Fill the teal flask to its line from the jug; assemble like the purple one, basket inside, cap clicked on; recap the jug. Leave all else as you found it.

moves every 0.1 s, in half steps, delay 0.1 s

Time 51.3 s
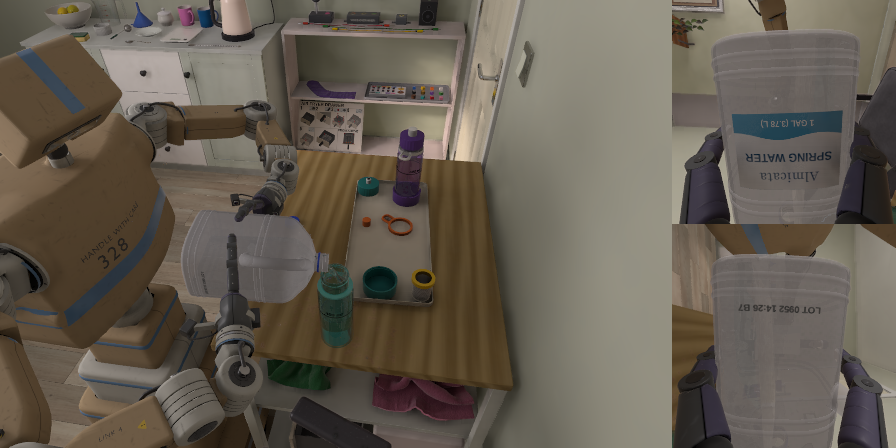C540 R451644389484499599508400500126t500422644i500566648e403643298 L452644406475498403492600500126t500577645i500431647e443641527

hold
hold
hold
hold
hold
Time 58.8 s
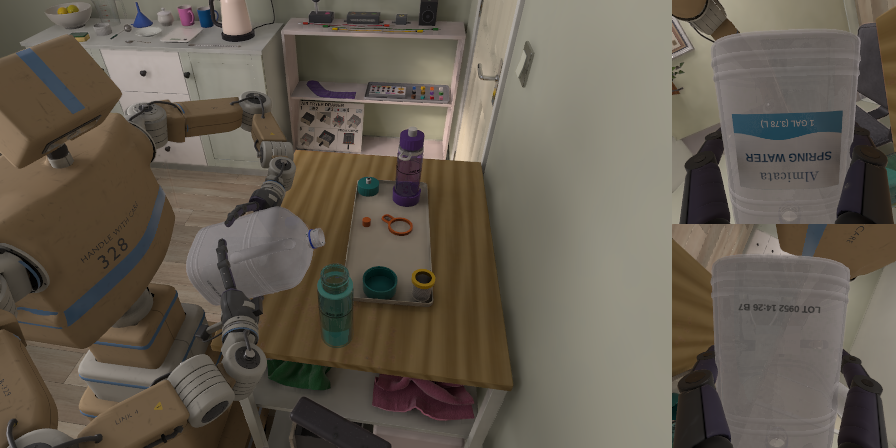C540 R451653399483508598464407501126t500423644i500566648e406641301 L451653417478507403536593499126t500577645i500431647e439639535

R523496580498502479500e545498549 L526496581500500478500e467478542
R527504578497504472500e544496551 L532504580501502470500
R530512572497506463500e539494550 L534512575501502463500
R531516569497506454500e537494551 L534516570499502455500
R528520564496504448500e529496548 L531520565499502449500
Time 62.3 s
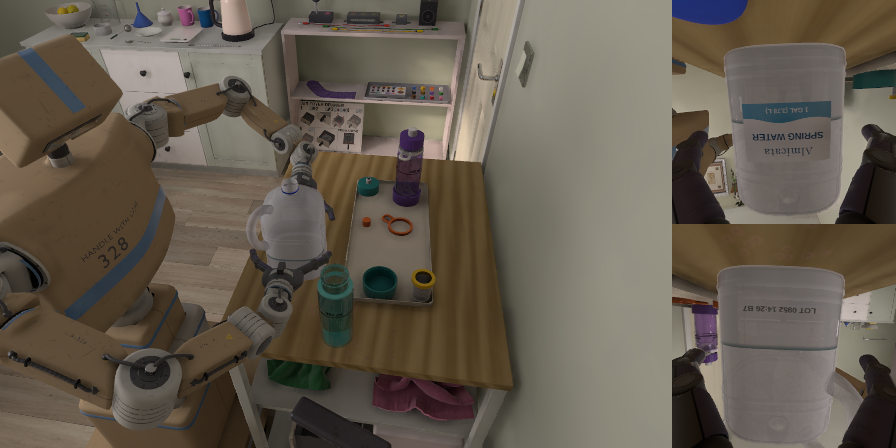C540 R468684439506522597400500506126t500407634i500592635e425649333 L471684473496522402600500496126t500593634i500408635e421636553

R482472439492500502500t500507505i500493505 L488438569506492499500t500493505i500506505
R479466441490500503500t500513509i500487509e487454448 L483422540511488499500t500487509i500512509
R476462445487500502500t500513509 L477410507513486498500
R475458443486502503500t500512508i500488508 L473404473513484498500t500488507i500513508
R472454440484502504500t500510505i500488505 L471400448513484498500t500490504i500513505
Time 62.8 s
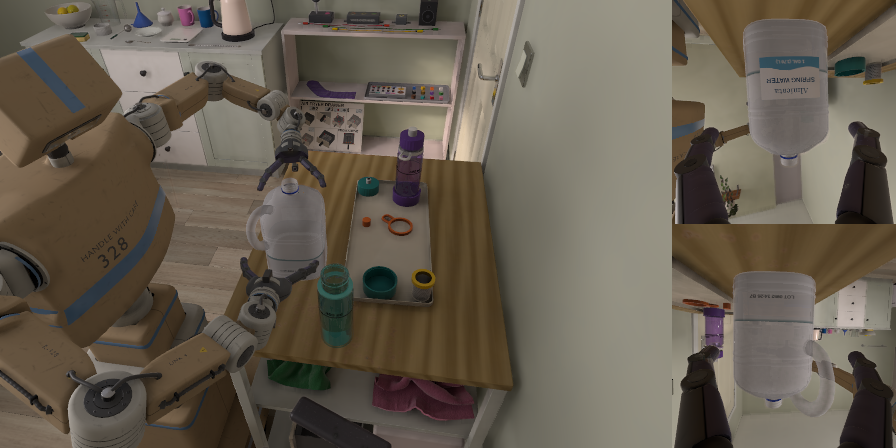C540 R463677423507531595400499507126t500419642i500581643e421639317 L467665484507530405600499507126t500581642i500418642e405627562

R470450441481502503500t500509502i500487503 L473400431513484495500t500492503i500513504
R469446444479500504500t500508501i500487502 L477404424512482492500t500494502i500511502
R470444446477502503500t500505500i500488500 L482406417511482490500t500496501i500513501
R469446448477502503500t500504500i500489500 L491410412508484489500t500495500i500510500
R471450452477504503500t500509500i500489500 L506422411507488487500t500491500i500504500e570452471
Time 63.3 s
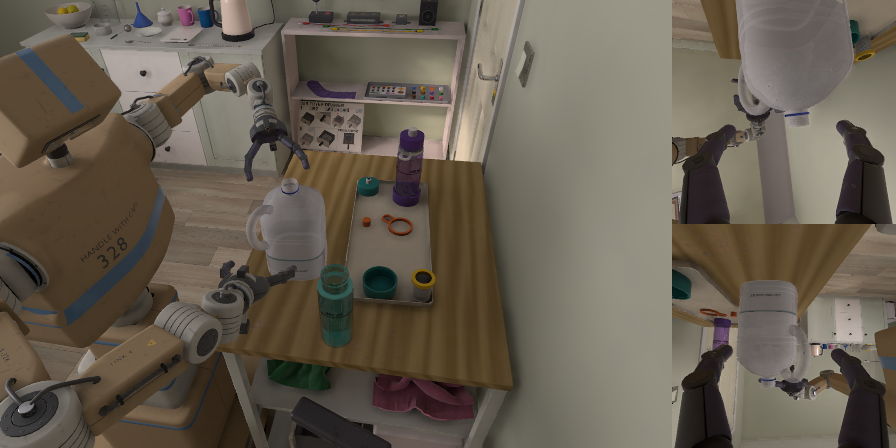C540 R456664408509548587401498511114t500432646i500562647e412623305 L462641465525540411597491523116t500570647i500437647e400624563

R474452455477504503500t500509500i500490500 L523438414507492487500t500492500e582440458
R477454456476504501500t500509500i500496500 L546470418510500493500t500495501i500511501e591438444
R480456456472506499500t500508500i500496500 L564502422511508503500t500501500i500502500
R484456456470508493500t500507500 L573528428511512512500t500499499
R486452455469510489500t500498500i500494500 L579546430509516518500t500499500i500501500
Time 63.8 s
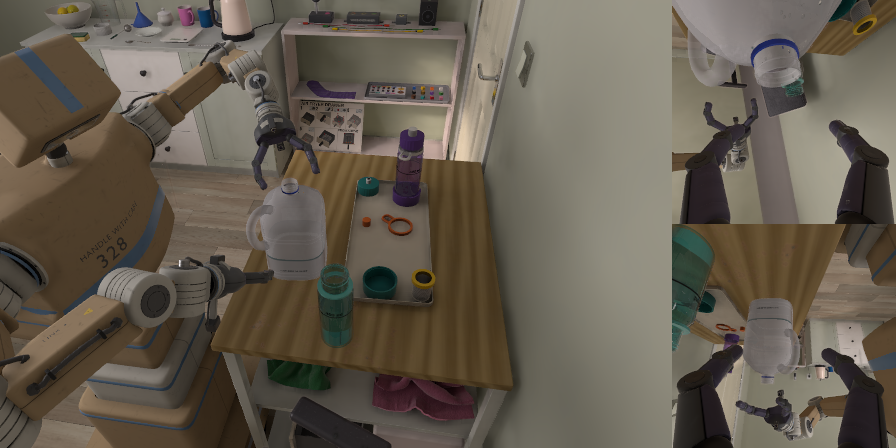C540 R450653395513567573401501517091t500444646i500552647e404607300 L474632443526546415596485522101t500562647i500445647e422609551

R484444452473510487500t500507501i500480499e462438501 L576560429508518520500t500488501i500517500
R483440450477508485500t500502500i500500499e456444498 L567566429508518520500t500499500i500498500
R481436447479508486500t500506500i500497500 L563574425509520518500
R481436447482506487500t500500499i500510500 L554578421507518514500i500489499
R483438450486504489500 L540576421504516507500t500502499
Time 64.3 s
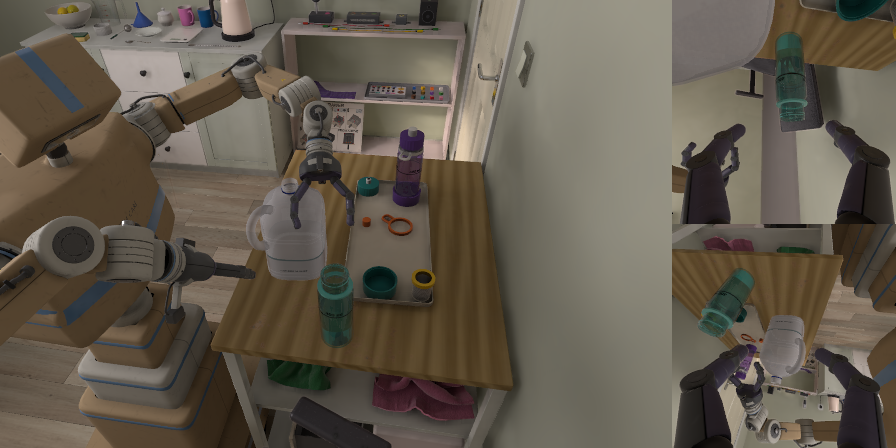C540 R447638381529578555405518524078t500450647i500545647e393592299 L492650423502556417600502504098t500559647i500444648e444608524

R484448456487502493500 L524566429502512499500
R487458466491500496500 L512554440499510494500
R491470478495498498500 L505536457498506492500
R495482489 L501520479
hold
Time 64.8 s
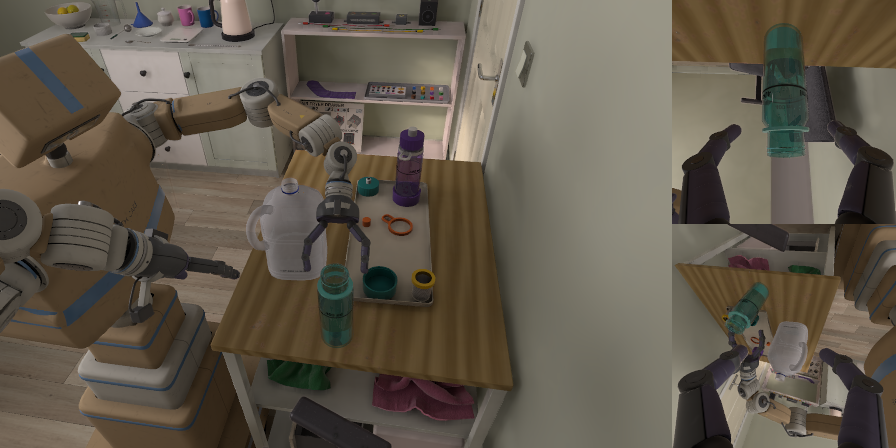C540 R444628371533581549406525523084t500449646i500550647e384587298 L497664406494557418600501494102t500560646i500441647e452615500

hold
L497498504
hold
hold
L498498505
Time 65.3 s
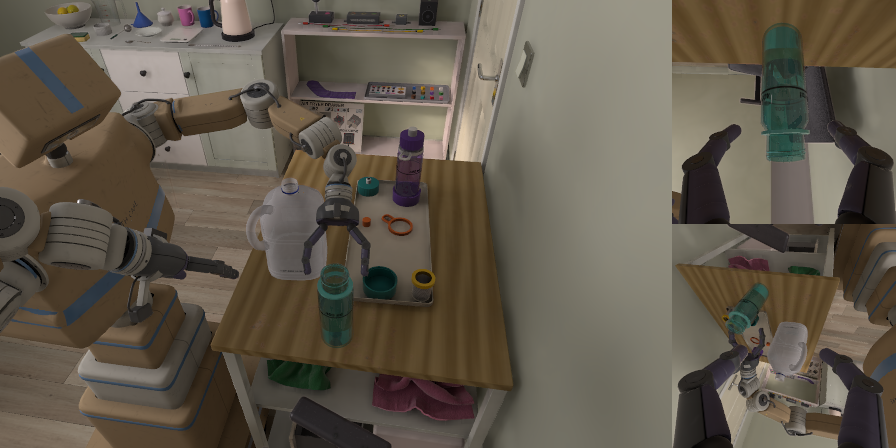C540 R444627370533581549406525523084t500449646i500550647e384587298 L497664406495557418600500494102t500560646i500441647e452616499

L499498507
hold
hold
hold
L495508487t500493500i500505500
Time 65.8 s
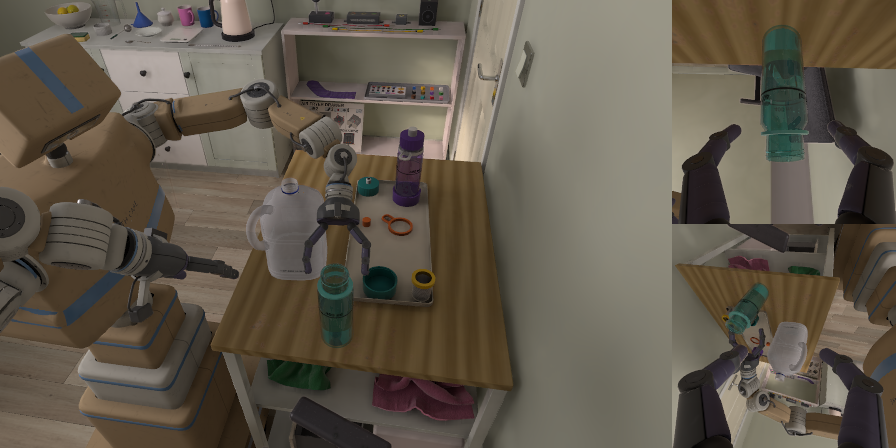C540 R444627370533581549406525523084t500449646i500550647e384587298 L497664407495557418600500494102t500560646i500441647e452616500

L493520470
L493524465
L495520469t500499501i500504501
L494518471t500488500i500521500
L495514478t500499500i500504500
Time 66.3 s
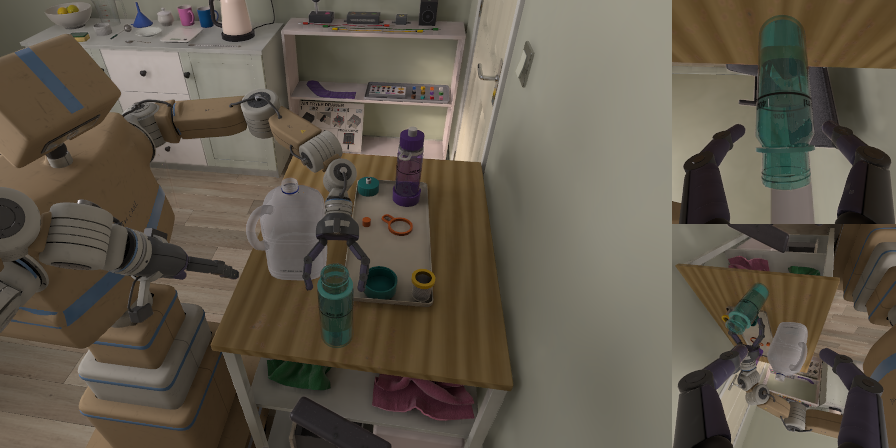C540 R444627370533581549406525523084t500449646i500550647e384587298 L497670399495557418600501494090t500553646i500447647e453619494

L496508488t500499499i500503499
L497500495t500502499i500499499
L498498501t500499500i500499500
Lt500496500
Lt500495500i500499500
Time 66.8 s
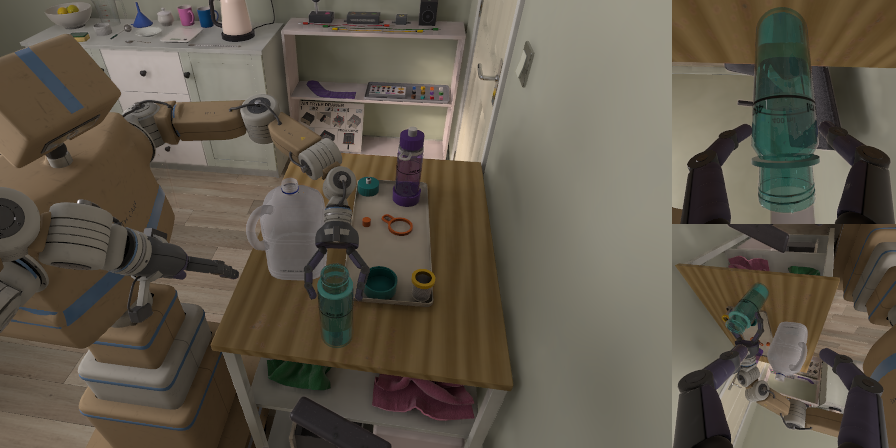C540 R444627370533581549406525523084t500449646i500550647e384587298 L496672396495557418600500494078t500549646i500454647e453621490

hold
Lt500496500
Lt500502500
Lt500492500i500514499
Lt500479497i500533494
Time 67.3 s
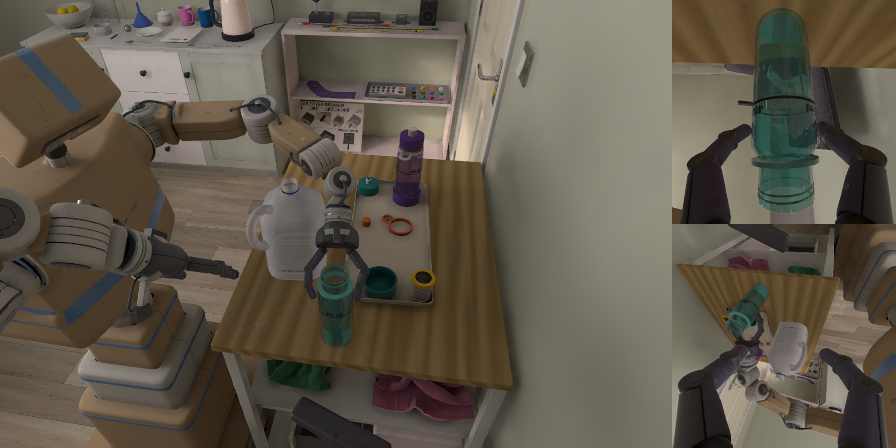C540 R444627370533581549406525523084t500449646i500550647e384587298 L497672396495557418600500494075t500546646i500454647e453621490

Lt500465492i500549484
Lt500464490i500550482
Lt500461489i500552480
hold
Lt500462489
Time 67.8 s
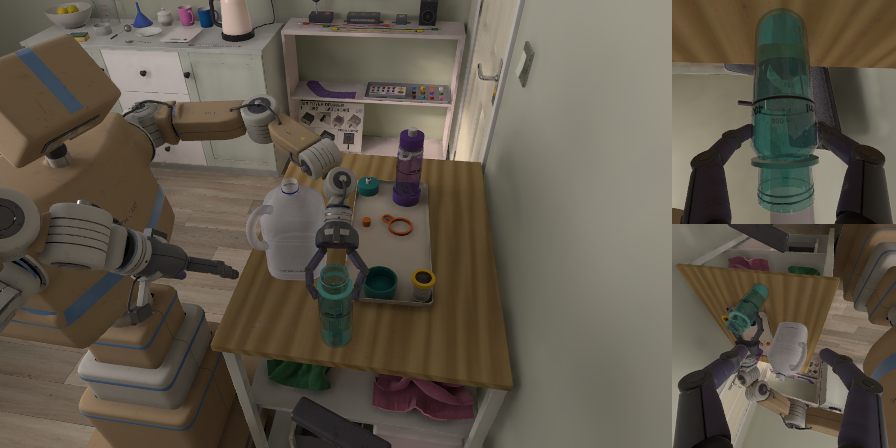C540 R444627370533581549406525523084t500449646i500550647e384587298 L497672396495557418600500494066t500542646i500459646e453621490

hold
hold
L497488504
L498478505
L499466507
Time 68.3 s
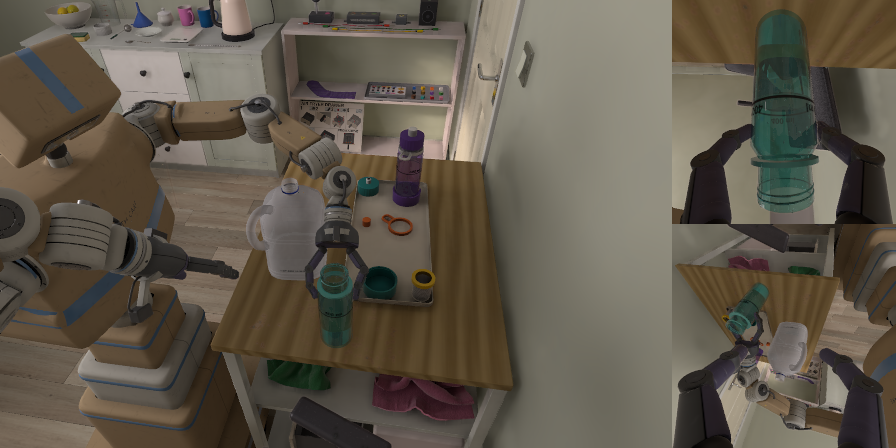C540 R444627370533581549406525523084t500449646i500550647e384587298 L497671396495558418600501494066t500542646i500459646e453621490

R496496502 L500462513
L507452526500502500500
L515444542
L530444568499502498500
L544454590500500500500
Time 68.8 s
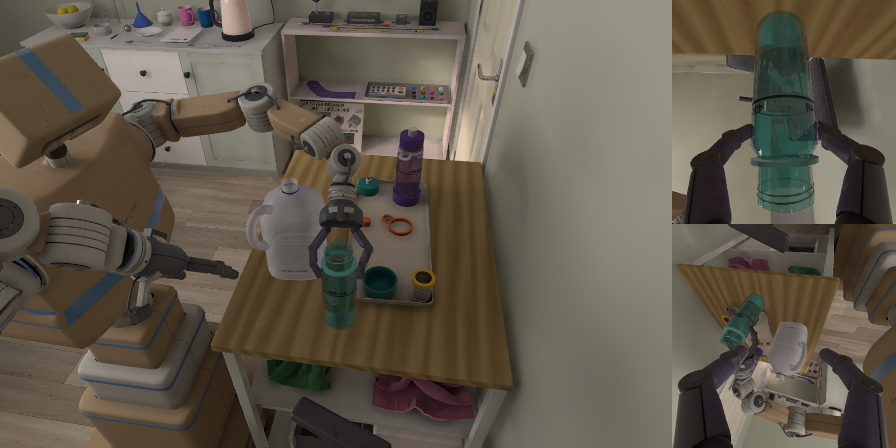C540 R444627370533581549406525523084t500449646i500550647e384587298 L500660403494557418600500493066t500542646i500459646e453615493

L557470599500488500500
L567488596500474500500
L563504575500460500500
L556512552500450500500
L537516528500456500500
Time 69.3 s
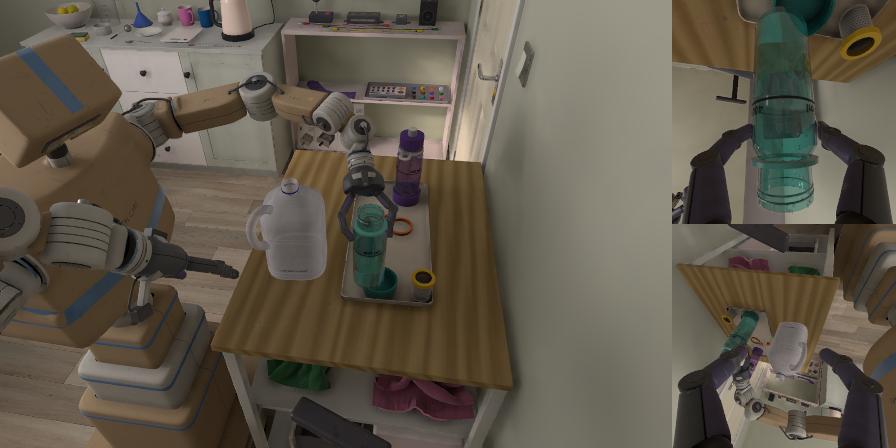C540 R444627370533581549406525523084t500449646i500550647e384587298 L517657426513558419599501516066t500542646i500459646e451613503

L523516515499468498500
L510508506499484498500
L502500504500494500500
hold
hold
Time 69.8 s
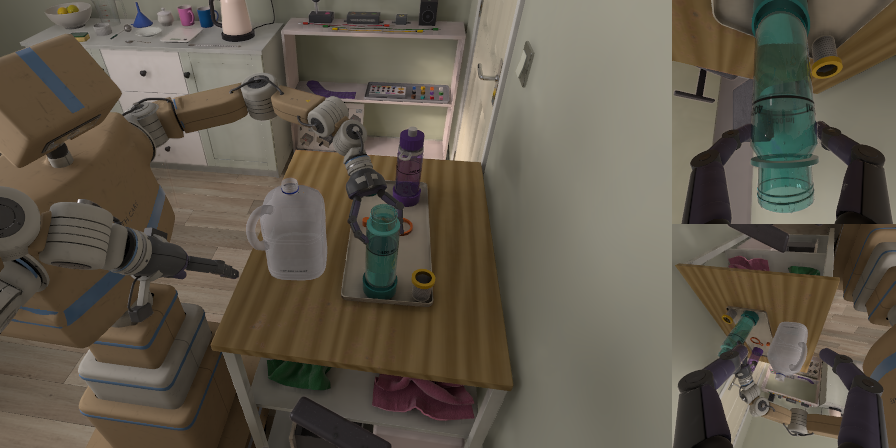C540 R444627370533581549406525523084t500449646i500550647e384587298 L523661429529558423594500535066t500542646i500459646e451616510

hold
hold
L496494500
L495494498
hold
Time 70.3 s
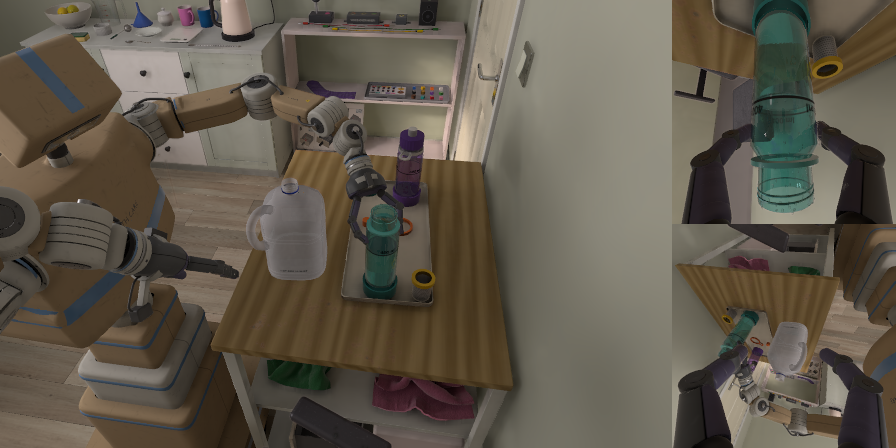C540 R444627370533581549406525523084t500449646i500550647e384587298 L523660429528558423594500535066t500542646i500459646e451616510

hold
hold
L496486500
L493478499499496498500
L490472494499494498500
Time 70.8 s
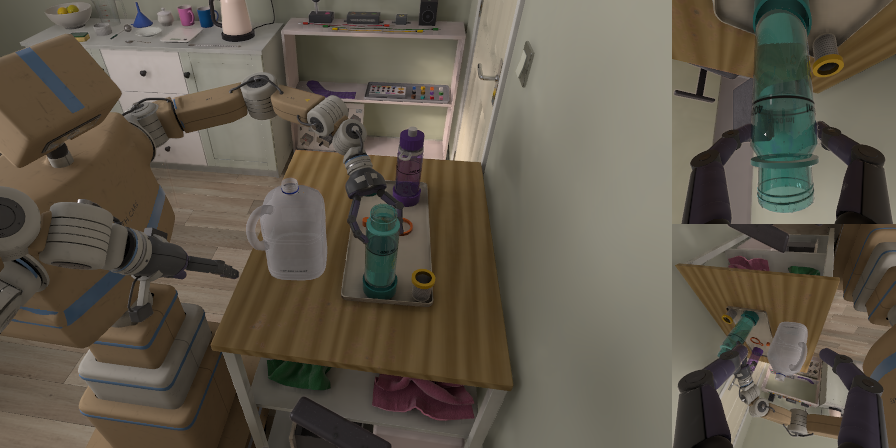C540 R444627370533581549406525523084t500449646i500550647e384587298 L522659428529557423594500535066t500542646i500459646e451615510

L486470491500490500500e496482500
L480464483500484500500e495478503
L473458473500476500500e495476503
L463456458500466500500e496474493
L454458445500460500500e500470473
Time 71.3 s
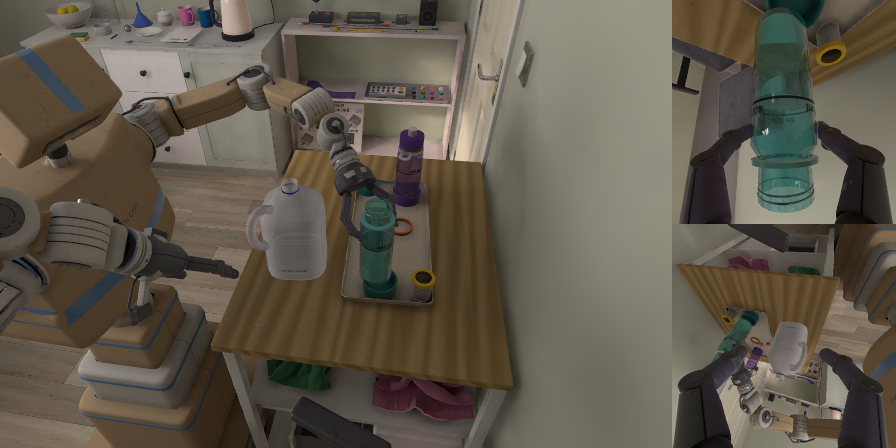C540 R444627371533581549406525523084t500449646i500550647e384587298 L518651423541558429586500550066t500542646i500459646e449611513

L447472437500454500500e503464445
L445486432500452500500
L446514431500454500500
L448542430500458500500
L452564442500466500500
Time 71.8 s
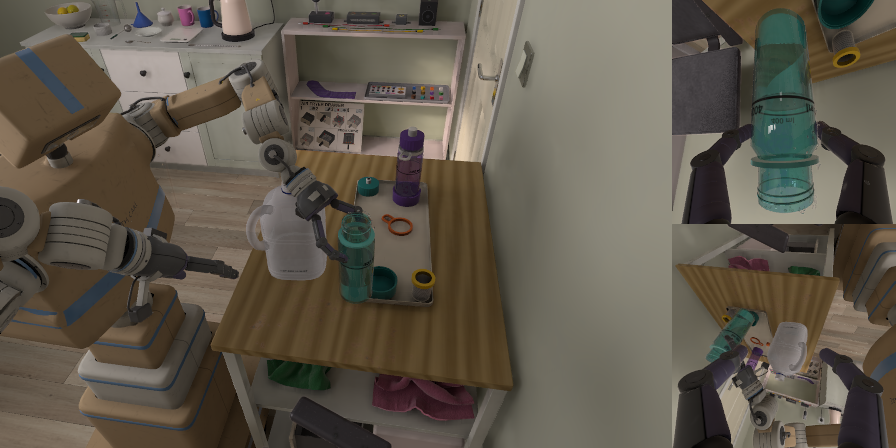C540 R444627370533581549406525523084t500449646i500550647e384587298 L506650406566558452559500581066t500542646i500459646e449603497

L456574453499474498500
L465568471499482498500
L470554482500490500500
L478538491
L484526495
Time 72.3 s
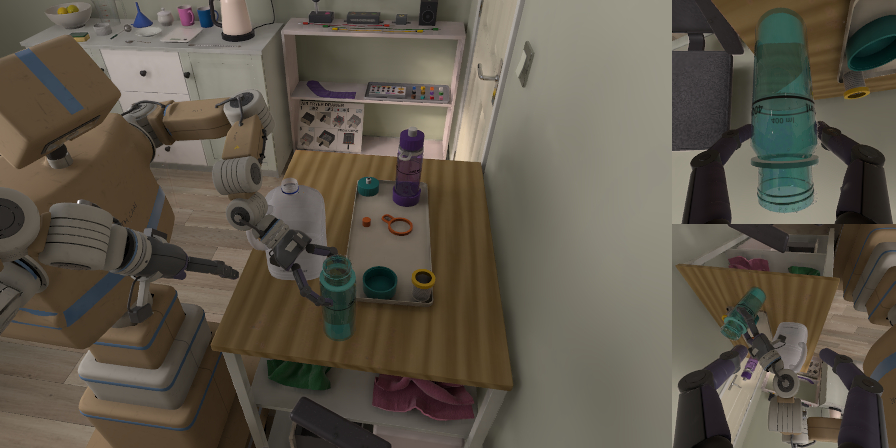C540 R444627370533581549406525523084t500449646i500550647e384587298 L496668396574557464544500590066t500542646i500459646e449610474

L488518499500504500500e503508496
L492514502500506500500
hold
L496500505
hold
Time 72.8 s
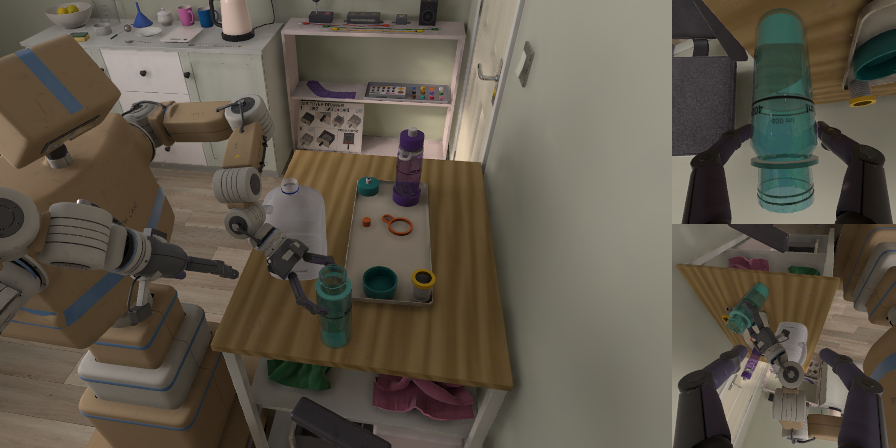C540 R444627370533581549406525523084t500449646i500550647e384587298 L495672395573557462546500589066t500542646i500459646e449613473

L496500502
L496502502t500471493i500541488
Lt500490499i500515499
R497494504 L495500503t500501500i500499500
Lt500503500i500497500
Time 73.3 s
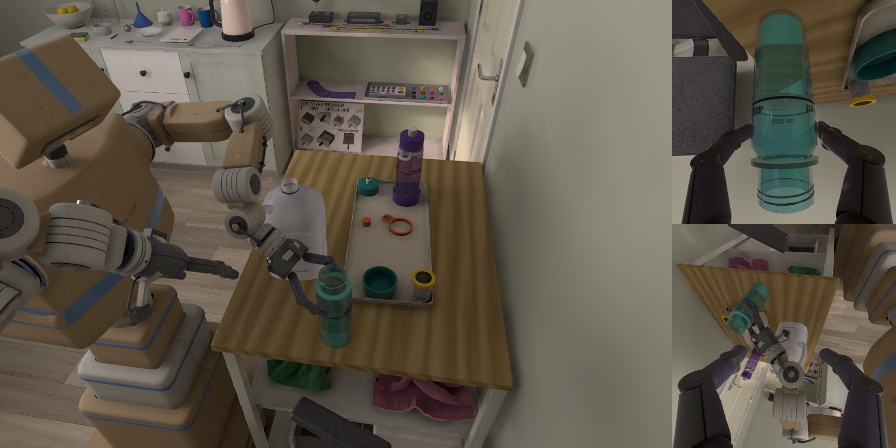C540 R444627370533581549406525523084t500449646i500550647e384587298 L495672395573557462546500589068t500543646i500458646e449613473

Lt500505500i500495500
Lt500513500i500486500
R497498504t500496500i500505500 L496496505t500507500i500493500
R501504511t500482500i500517500 L487488509t500514500i500485500
R503510519500498500500t500475498i500528497 L476474515500502500500t500520500i500479500
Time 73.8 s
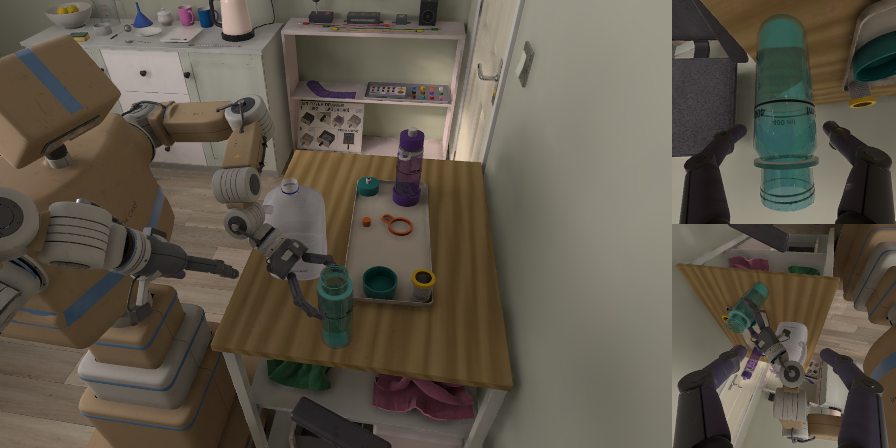C540 R444627371533581549406525523088t500447646i500552647e384587298 L494672396573557462546500589090t500554646i500448647e449613473

R505516531503496501500t500468491i500535489 L464456523503506501500t500528495i500468493
R505522540506492504500t500473487i500530487 L457436529507512501500t500531487i500466486
R503526541517490507500i500519489 L457414535513526500500t500523487i500477487
R501530538526494511500t500491493 L466398538520538499500t500512492e489432580
R499532530533502517500t500496497e508552476 L480394540523550497500t500505496e486440595
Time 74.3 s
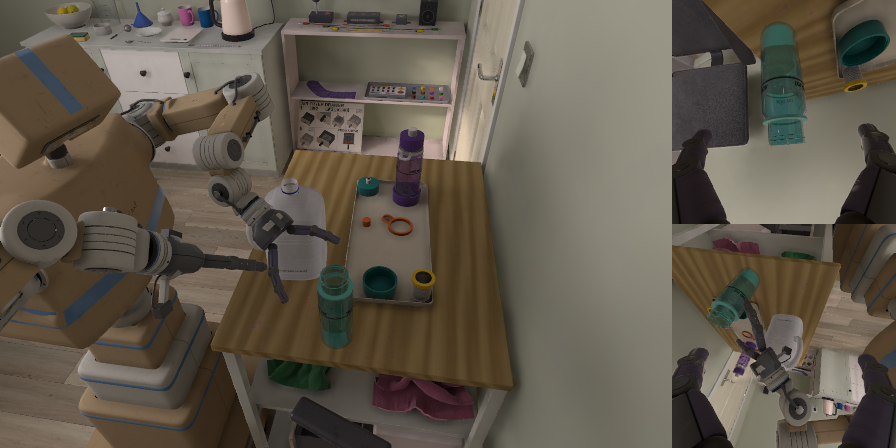C540 R446633379527578557404519519126t500408634i500592635e390590299 L485657402567560456558494581126t500592635i500409636e449604481

R495534525537510519500 L489394544526560493500
R496536522538516521500 L486402557525566487500
R498538523535518520500 L479414569525564483500
R504542529531514516500 L466434587524560481500
R509544536527508513500 L453454601521554480500
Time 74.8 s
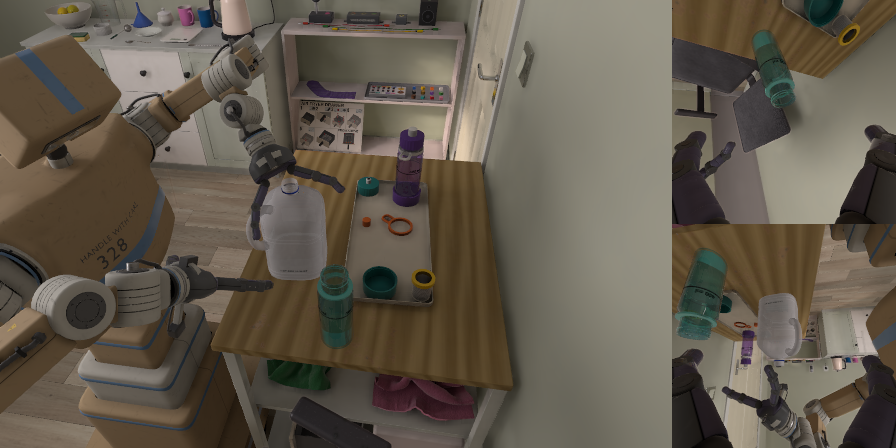C540 R446643386522560577406494532126t500405632i500594633e390605292 L480633416546566441589471536126t500595632i500406634e443592508

R517548541522504509500 L446476613516546483500
R520548544520500503500 L445494616513538486500e446524613
R523544544518496500500 L449512616508532494500
R524544546514492497500 L453528614500526500500
R524542546512492494500 L465544608492518506500
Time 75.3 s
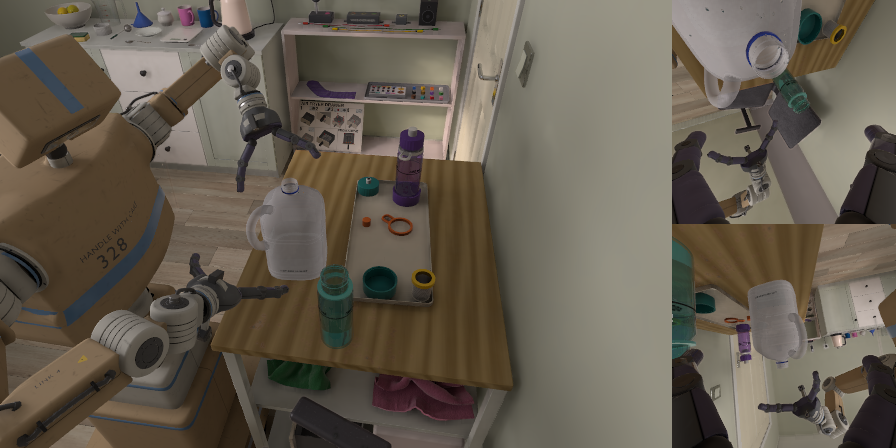C540 R451656398519546587406482530126t500405632i500594633e398617294 L466631445532568434591458500126t500595632i500406634e430597538

R524542546512492492500 L476556602486514512500
R524542546511490490500 L488566594481510519500
R525542548511490490500e547538543 L499574586476506524500
R526540545509492491500e543536545 L508580572473502527500
R526538545510492488500e540538547 L514582562473502530500
